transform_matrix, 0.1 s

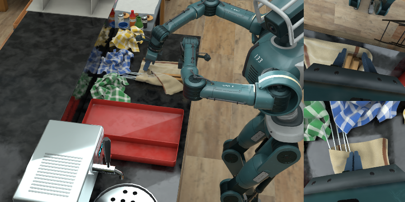R 604 -130 38, 31 0 -95, 0 -100 0, 2. L 404 -82 21, 1 0 -100, 1 100 0, 48. Base. Camera 341 1548 1359, 10 -73 -67, -99 -15 1
right matrix: 0.950 0.001 0.312 0.604 0.000 -1.000 0.004 -0.130 0.312 -0.004 -0.950 0.038; gripper: 0.002
left matrix: -1.000 0.006 0.010 0.404 0.006 1.000 0.004 -0.082 -0.010 0.004 -1.000 0.021; gripper: 0.048
base: 0.000 0.000 0.000

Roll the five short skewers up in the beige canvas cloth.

right matrix: 0.950 0.000 0.312 0.604 -0.001 -1.000 0.004 -0.130 0.312 -0.004 -0.950 0.038; gripper: 0.004
left matrix: -1.000 0.007 0.010 0.404 0.007 1.000 0.004 -0.081 -0.010 0.004 -1.000 0.017; gripper: 0.051
